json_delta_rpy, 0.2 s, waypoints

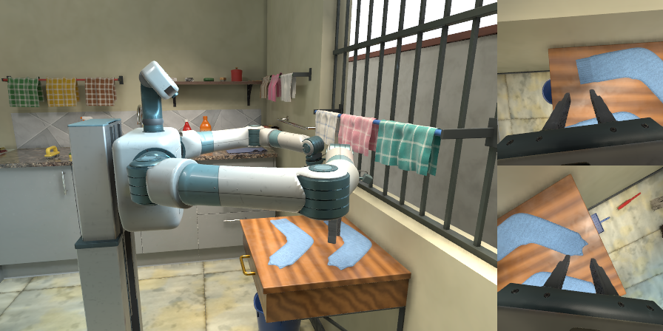R 609 -165 923, -1 0 -100, -58 -81 1, 50. L 683 160 902, 15 2 -99, 10 -99 0, 48. Base. Camera 203 -1046 1372, 14 96 -23, 99 -15 -1

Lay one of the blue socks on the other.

{"right": {"position": {"x": 22.0, "y": 6.1, "z": -41.1}, "rotation": {"roll": 0.0, "pitch": -0.4, "yaw": -8.0}, "grip": 0.34}, "left": {"position": {"x": 37.6, "y": -15.7, "z": -32.1}, "rotation": {"roll": -0.5, "pitch": 1.6, "yaw": 1.0}, "grip": 0.34}}
